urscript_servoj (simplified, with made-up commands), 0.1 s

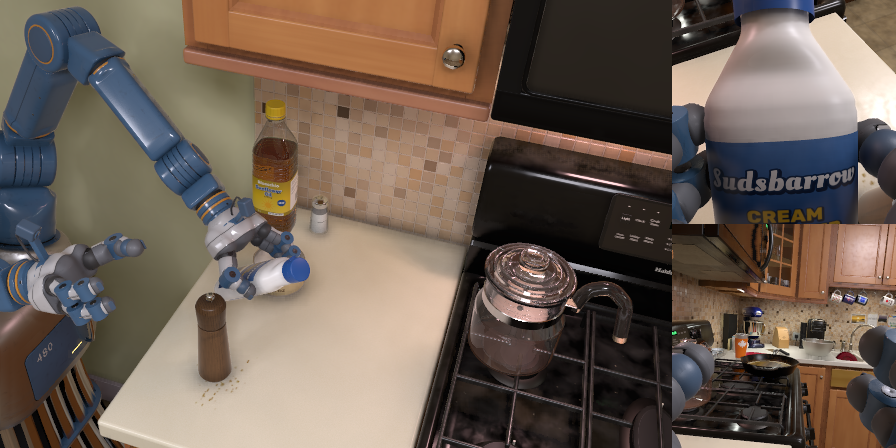R joints -70 23 -87 134 -19 -77 105, 519 -222 308, 92 10 37, 10 -99 2, 73, tips 0 -48 116, 15 48 118, -15 47 117. L joints -39 31 -26 99 -50 -2 132, 634 2 163, 80 -31 -52, -36 -93 1, 67, tips 0 45 116, 14 -45 117, -16 -45 118. Torso joints 100. Camera 978 -793 931, -22 76 -61, 94 32 6
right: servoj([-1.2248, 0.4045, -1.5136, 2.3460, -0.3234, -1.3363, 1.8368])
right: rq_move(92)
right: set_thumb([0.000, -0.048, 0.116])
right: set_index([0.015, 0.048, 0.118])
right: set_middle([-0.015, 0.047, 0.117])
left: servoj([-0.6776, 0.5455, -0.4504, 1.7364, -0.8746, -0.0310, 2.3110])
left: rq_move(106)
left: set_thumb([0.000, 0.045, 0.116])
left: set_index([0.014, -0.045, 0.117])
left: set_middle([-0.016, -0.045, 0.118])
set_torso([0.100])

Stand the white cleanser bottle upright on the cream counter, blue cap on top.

right: servoj([-1.2289, 0.4045, -1.5155, 2.3474, -0.3222, -1.3348, 1.8351])
right: rq_move(90)
right: set_thumb([0.000, -0.049, 0.115])
right: set_middle([-0.015, 0.048, 0.117])
left: servoj([-0.8446, 0.5389, -0.7163, 1.8895, -0.7337, -0.3859, 2.1817])
left: rq_move(138)
left: set_thumb([0.000, 0.019, 0.108])
left: set_index([0.015, -0.023, 0.112])
left: set_middle([-0.015, -0.022, 0.112])
